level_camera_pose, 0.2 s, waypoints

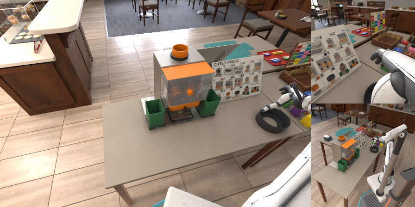R 675 642 606, -34 83 44, 77 -2 63, 136, tips 21 -53 149, 30 185 147, 6 185 148, -18 186 143, -45 180 115. Base. Camera 827, 0 74 67, 100 0 0
R669660401466583544577498563136t500500500i500500500m500500500r500500500l500500500 B500500500

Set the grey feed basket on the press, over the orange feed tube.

R681669398469583547583498556136m500501500
